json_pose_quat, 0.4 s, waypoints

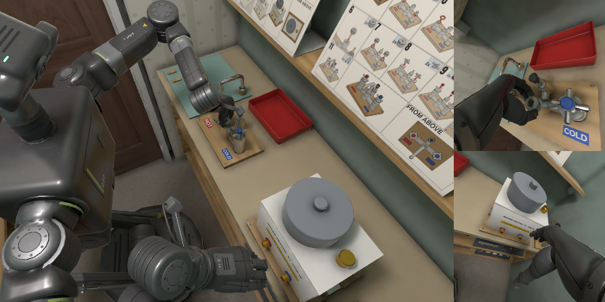R 363 -294 236, 0 0 -100, 100 0 0, 96, tips 15 -12 123, 21 106 124, 4 106 125, -13 107 122, -28 104 102. L 437 230 105, 0 0 -100, -55 -84 0, 29, tips 14 -25 125, 23 -68 125, 6 -69 125, -10 -43 56, -22 -42 51. Base. Camera 347 -406 834, 8 56 -82, 99 -17 -2
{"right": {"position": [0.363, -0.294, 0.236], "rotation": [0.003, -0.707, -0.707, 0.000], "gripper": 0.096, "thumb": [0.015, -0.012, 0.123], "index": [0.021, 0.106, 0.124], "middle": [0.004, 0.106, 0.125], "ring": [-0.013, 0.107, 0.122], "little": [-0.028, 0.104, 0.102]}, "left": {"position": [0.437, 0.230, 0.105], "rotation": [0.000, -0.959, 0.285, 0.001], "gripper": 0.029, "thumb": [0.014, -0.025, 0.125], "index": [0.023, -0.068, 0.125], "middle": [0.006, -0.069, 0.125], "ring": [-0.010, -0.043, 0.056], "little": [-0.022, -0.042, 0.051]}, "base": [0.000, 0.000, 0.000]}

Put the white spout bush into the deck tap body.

{"right": {"position": [0.362, -0.294, 0.237], "rotation": [0.001, -0.707, -0.707, 0.000]}, "left": {"position": [0.435, 0.232, 0.104], "rotation": [-0.002, -0.958, 0.286, -0.002], "gripper": 0.015, "thumb": [0.016, -0.038, 0.121], "index": [0.023, -0.063, 0.124], "middle": [0.006, -0.062, 0.123], "ring": [-0.011, -0.044, 0.055]}}
